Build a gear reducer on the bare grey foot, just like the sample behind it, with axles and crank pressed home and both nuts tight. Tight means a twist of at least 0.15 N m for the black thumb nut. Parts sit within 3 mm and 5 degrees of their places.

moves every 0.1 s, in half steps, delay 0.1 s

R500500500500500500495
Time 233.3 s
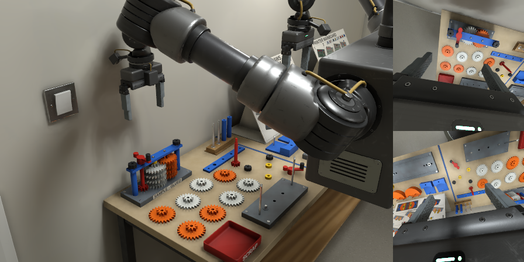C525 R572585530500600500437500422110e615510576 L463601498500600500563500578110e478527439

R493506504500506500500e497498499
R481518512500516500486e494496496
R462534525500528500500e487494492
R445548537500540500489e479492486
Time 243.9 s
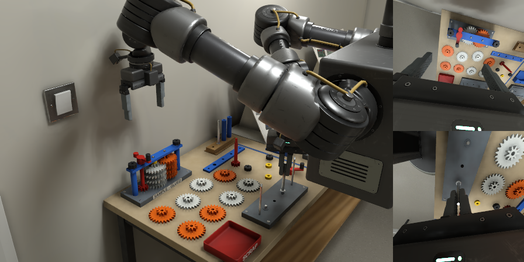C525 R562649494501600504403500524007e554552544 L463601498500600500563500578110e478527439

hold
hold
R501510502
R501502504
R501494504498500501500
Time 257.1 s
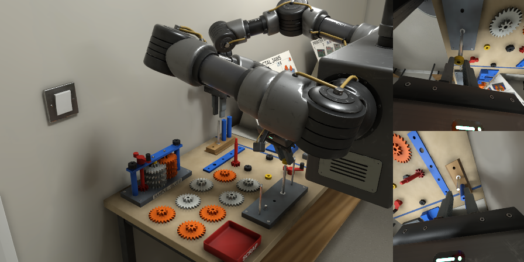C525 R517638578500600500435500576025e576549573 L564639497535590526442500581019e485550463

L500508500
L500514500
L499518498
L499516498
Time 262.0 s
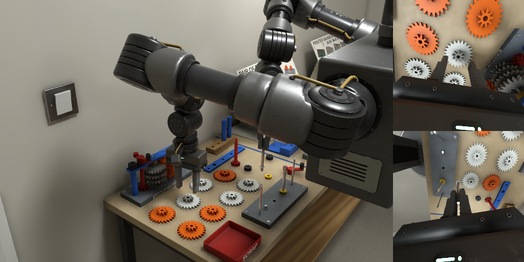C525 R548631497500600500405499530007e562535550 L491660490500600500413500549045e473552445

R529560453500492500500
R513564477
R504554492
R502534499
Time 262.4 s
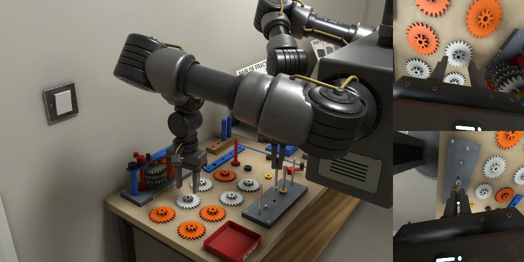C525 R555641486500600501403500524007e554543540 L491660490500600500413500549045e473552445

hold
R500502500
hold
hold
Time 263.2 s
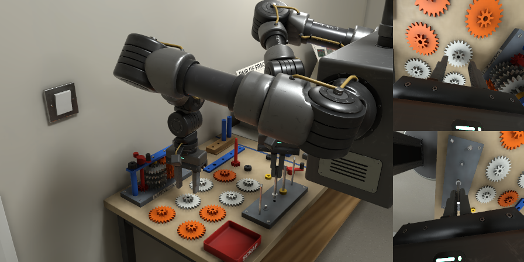C525 R555646486500600500403500524007e552548539 L491660490500600500413500549045e473552445

R500520500
R500512500
hold
hold
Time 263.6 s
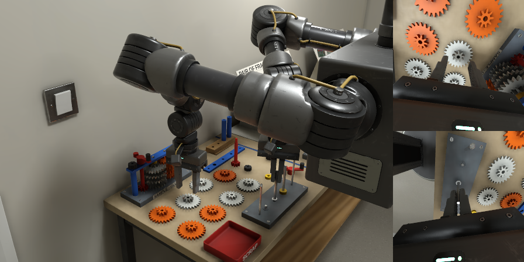C525 R555650486500600500403500524007e552552539 L491660490500600500413500549045e473552445

R501506502
R501510502
R500512500
R500512500
hold
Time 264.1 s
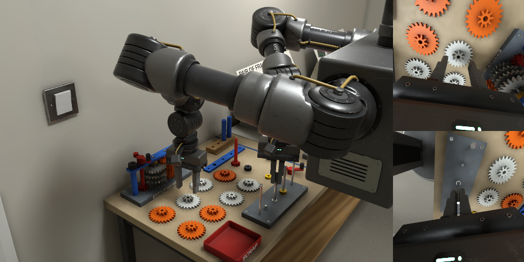C525 R555651486500600500403500525007e552553539 L491660490500600500413500549045e473552445

hold
hold
R501502502
R501498502
R501496502
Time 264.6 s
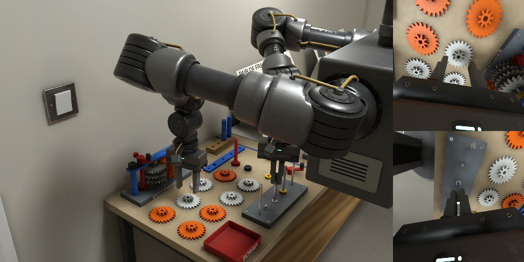C525 R555651486500600500403500525007e551553539 L491660490500600500413500549045e473552445

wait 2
R501498502
R501498502500500500514
R501500502500500500511
hold
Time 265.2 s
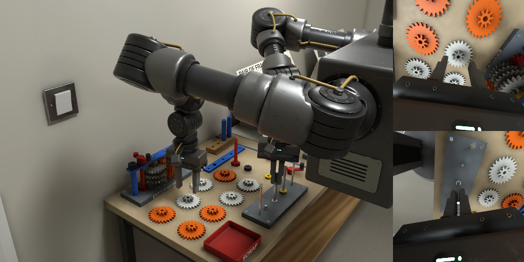C525 R555651486500600500403500525007e552553540 L491659490500600500413500549045e473552445

hold
R500496500
R499480498
R500460500 L500502500
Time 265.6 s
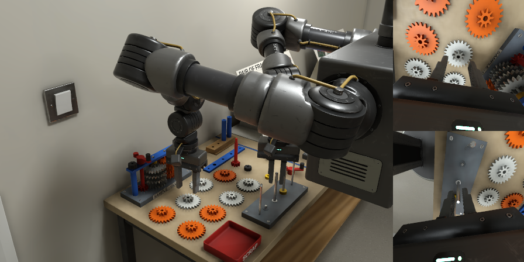C525 R555651486500600500403500525018e552553540 L491660490500600500413500549045e473552445

R499438504 L500514500
R499428515500502500504 L502530499
R492440540500506500500e538440538 L502540499
R483458571500512500503 L502540499
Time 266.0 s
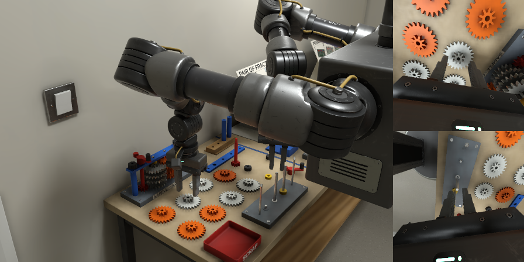C525 R555639488500600500403500525018e555544542 L491663490501600500413501549045e473554446

R476474594500516500500 L501526502e499528503
R474478609499518498500 L501514502501500502460
R474478614500518500500 L501502502501500502460
R474480614502518499500 L502496499500500500460
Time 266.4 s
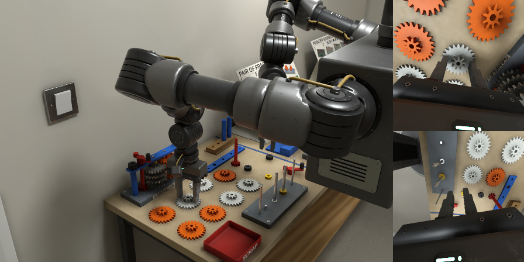C525 R550633507500600499407500536021e566537557 L491668490500600500413500549045e472560446

R474482616502520499506 L500478500
R474488616502520499504 L502458499500500500469
R472494614500520500500 L510430499
R472498616500518500500e551502540 L524408496
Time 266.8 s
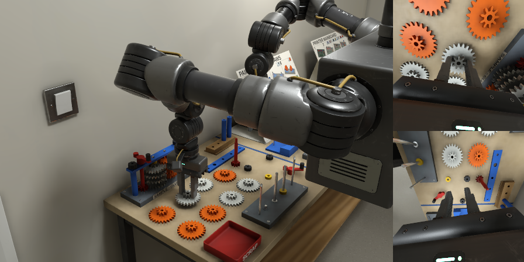C525 R544630530500600500412500548026e579536571 L492663490500600500413500549030e472557446

R474504616501518502500 L551406496
R474508614503518501503 L578416494
R474516614503520501500 L596430492
R472522614502520499500 L603440492
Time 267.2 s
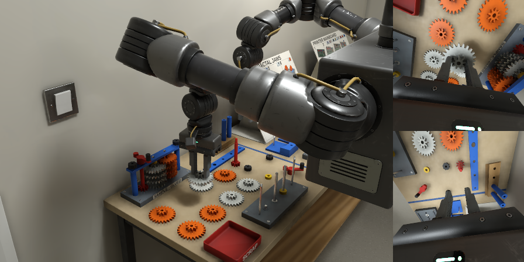C525 R538631553500600500419500559028e588538579 L503645490500600501413499549030e475544445

R473526612500518500500 L609454492e544456545
R471528612501518502500 L615462490e554462556
R474528607503518501500 L620478488e561474566
R476528600503518501503 L621490490
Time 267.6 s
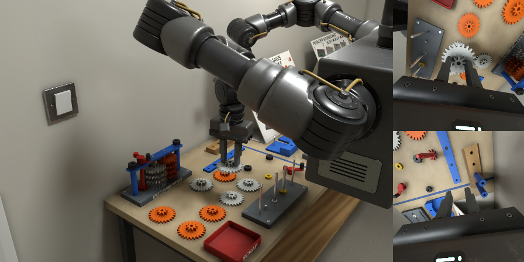C525 R532636576500600499428501569028e590543581 L525636488499600500413499549030e483535454

R478522583503514501500 L617504492
R482516561503510501500 L609512492
R489508531 L590514492
R495504512500502500500 L569510492
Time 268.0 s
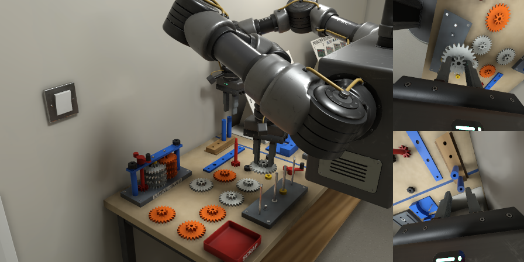C525 R529640591500600500434500575031e586548581 L548637487500600500413500549030e497534469

L538506494
L516502497
hold
hold
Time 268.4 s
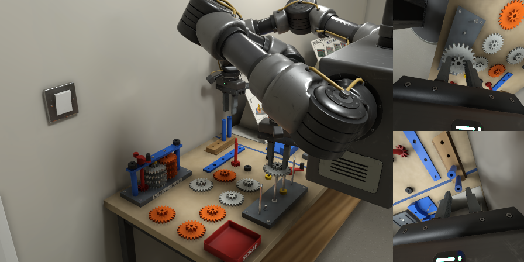C525 R528640592500600500434500575031e585549580 L555638486500600500413500549030e504536475

hold
hold
L500508500
L500516500
L502518499
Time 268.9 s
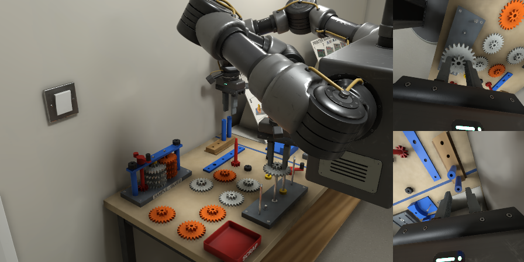C525 R528640592500600500434500575031e585549580 L555638486500600500413500549030e504536476

L502514499
L502510499
L500504500
hold
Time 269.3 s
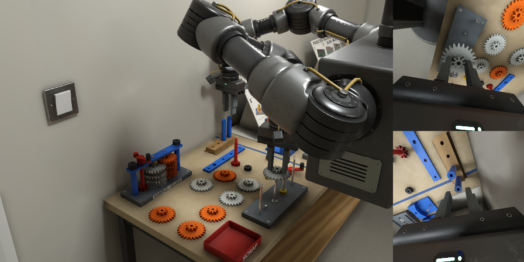C525 R528640592500600500434500575031e585549580 L555641486500600500413500549030e504539477

hold
L500514500
L500532500
L500556500e508546518
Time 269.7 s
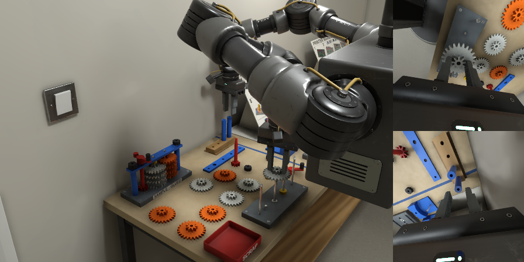C525 R528640592500600500434500575031e585549580 L555642486500600500413500549030e504540477

L500568500
L500570500
L500562500
L499546498
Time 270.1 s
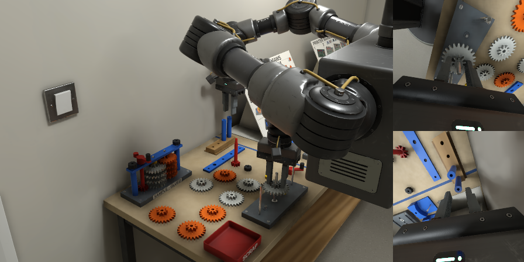C525 R528640592500600500434500575031e585549580 L555655486500600500413500549030e505551481

L500532500
L500522500
L500520500e498530501
Le493524498
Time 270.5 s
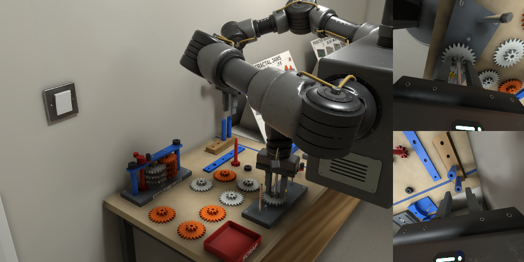C525 R528640592500600500434500575031e585549580 L555662486500600500413500549030e505558482

hold
L500502500
hold
hold
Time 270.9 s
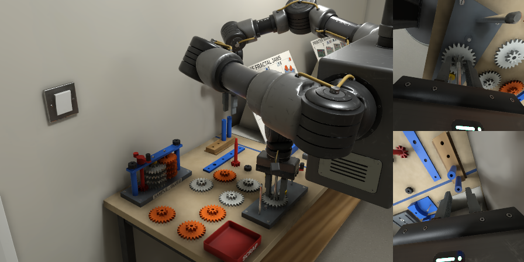C525 R528640592500600500434500575031e585549580 L555663486500600500413500549030e504561482

L500500500
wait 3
R500514500 L500500500500500500514
R500528500 L500498500500500500511
R500542500 L500484500
R499546498 L500464500
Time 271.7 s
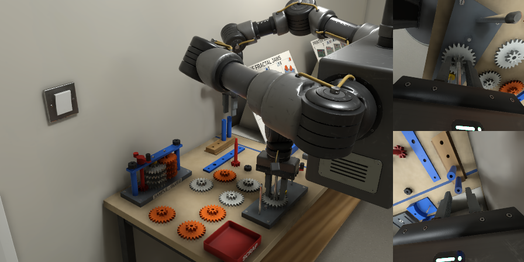C525 R528643592500600500434500575031e585551580 L555663486500600500413500549037e504561482

R499546498 L500434500
R500538500 L499414498
R500522500 L499404498
R502510499500500500469 L494410496500496500500
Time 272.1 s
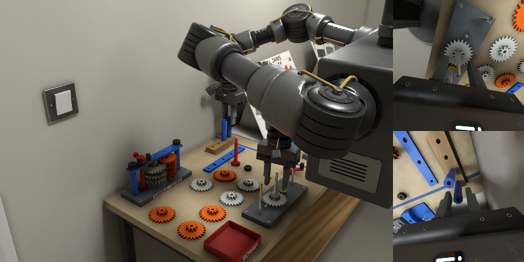C525 R528652592500600500434500575031e583557580 L555652486500600500413500549041e504551480

L477432488500488500500
R500498500 L457460476500480500500
R498482501 L431484463498468501500e442476443
R497460499 L413496452498458501500
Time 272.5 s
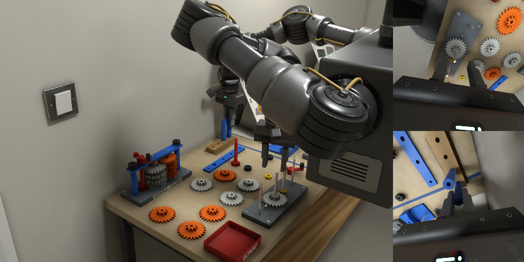C525 R528653592500600500434500575017e583558580 L551638484500600501409500542041e499538473

R499434498 L403500447500452500500
R499412498 L401502446500450500500
R498402492 L401502446500450500500
R490404482500496500500 L400502444500450500500
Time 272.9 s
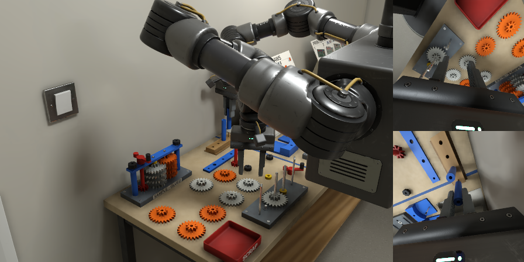C525 R528641592500600500434500575017e585550580 L533637474500600500401500512041e484537456

R479428461500492500500 L400500444500452500500e437500377
R467454437502486499500 L401500446500452500500e449500376
R460478414499484498500 L399502447500450500500e459504373
R460492404499482498500 L399502447498450501500
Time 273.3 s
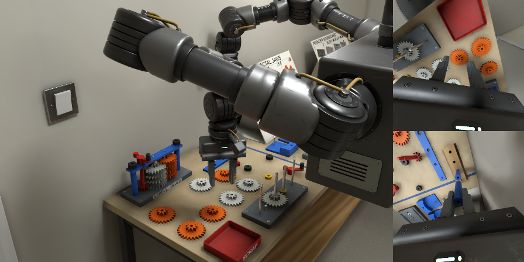C525 R524626585500600500431499572017e584540576 L513638463500600500402501478041e470538431

R474498395500482500500 L399500447498450501500
R494498391500482500500 L401500448501452502500
R515494390498484501500 L401500448501452502500
R526492393498484501500e500472487 L404500449501452502500
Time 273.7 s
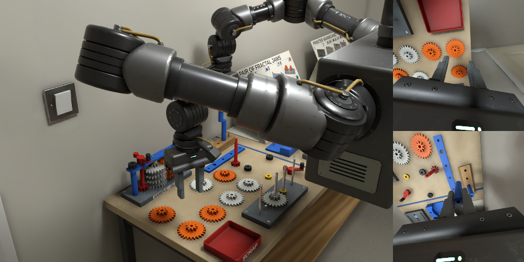C525 R519625564500600501422500563017e578538571 L492638452501600500416501446041e465541405

R529492400498486501500e498466482 L409502452498454501500
R528494411500488500500e494472481 L416502456498458501500
R522496432499492498500 L436500466500468500500
R515496455497494499500 L455500477501478502500
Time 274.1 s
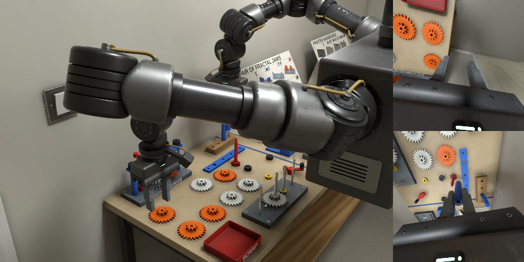C525 R525624544500600501416499555017e577533568 L474638442501600500437501422041e466544387

R509498476 L477500488
hold
R500500500500500500500
hold
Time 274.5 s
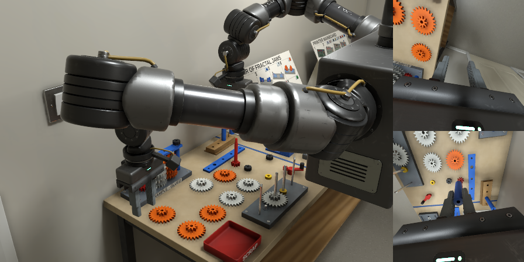C525 R527623537500600500415500552017e577532567 L468638438500600500445500416041e466545382

R500500500
B496500500
B483500500
B468500500
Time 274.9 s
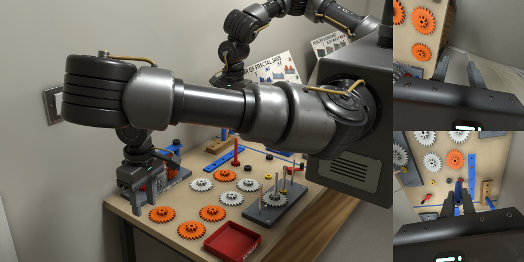C525 R527623537500600500415500552017e577532566 L468639438500600500445500416041e467545382

B458500501
B457500501
B465500501
B482500500
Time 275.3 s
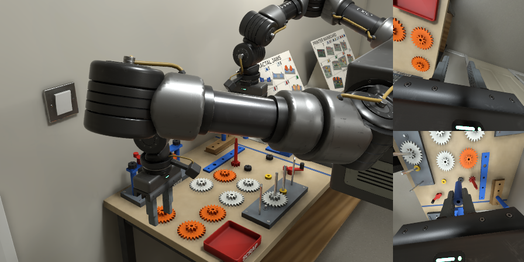C525 R539623527500600500415500552017e589532556 L481638428500600500445500416041e479545372

hold
hold
hold
hold
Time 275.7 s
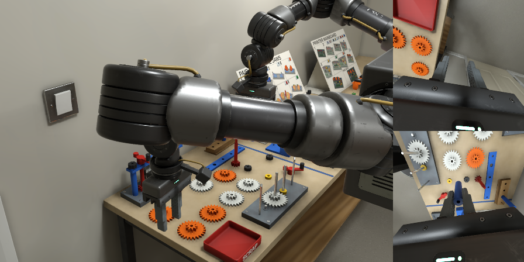C525 R542624525500600500415500552017e592532554 L483639426500600500445500416041e482545369

hold
hold
hold
R497504484500498500500
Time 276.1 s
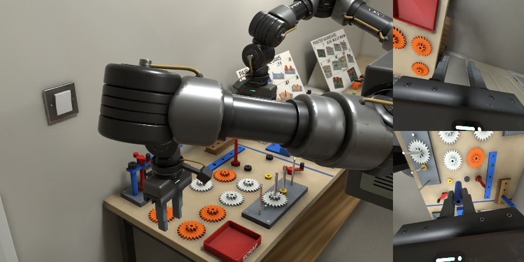C525 R543623524500600500415500552017e592532554 L484638425500600500445500416041e482545369

R500502460500494500500
R500502429500488500500
R498504408500484500500
R495508392500482500500
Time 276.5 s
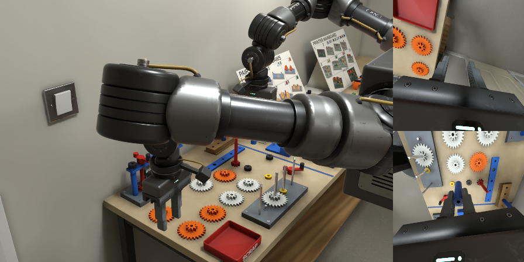C525 R542624518500600500413500549017e589532551 L484638425500600500445500416041e482545369

R495508388500482500500
R497508385498482501500
R497508387498482501500
R498508391500482500500
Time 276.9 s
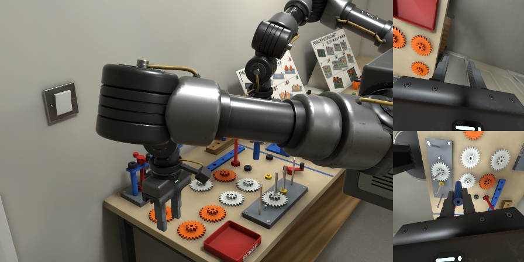C525 R542625495500600500407500537017e579533538 L484639425500600500445500416041e482545369

R496506396500484500500
R496506415500486500500
R497504438498490501500
R500502466
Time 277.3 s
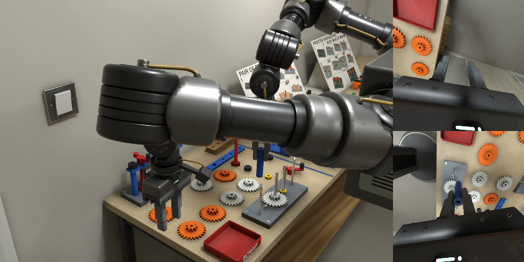C525 R541627475500600500404500527017e571534523 L484638425500600500445500416041e482545369

R502500487
R502500499500500500500
R500500500
hold
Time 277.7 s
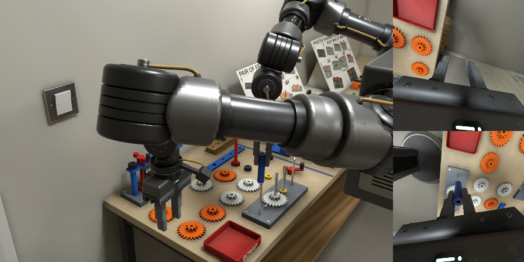C525 R541627471500600500403500525017e570535520 L484638425500600500445500416041e482545369

hold
hold
R504506501
R506512500
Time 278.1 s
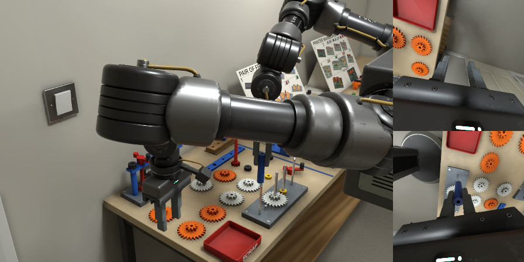C525 R541627470500600500403500525017e570535520 L484638425500600500445500416041e482545369

R506516498
R504514499
hold
hold
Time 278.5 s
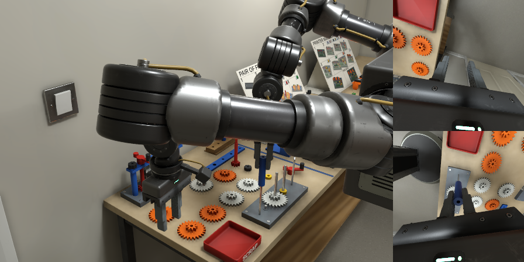C525 R542630470500600500403500525017e569536520 L484638425500600500445500416041e482545369

R500500500
hold
hold
R500518500 L495506518500490500500
R500538500 L493514542500478500504
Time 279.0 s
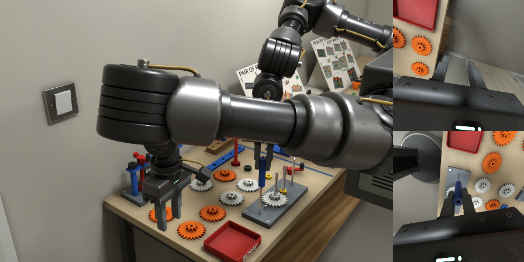C525 R542630470500600500403500525017e569537520 L484639425500600500446500416041e482545369

R501564502 L487524571500464500500
R501578502e484550495 L481530592500454500500
R501582502 L478534606500446500500
R500574500 L478536612500442500500
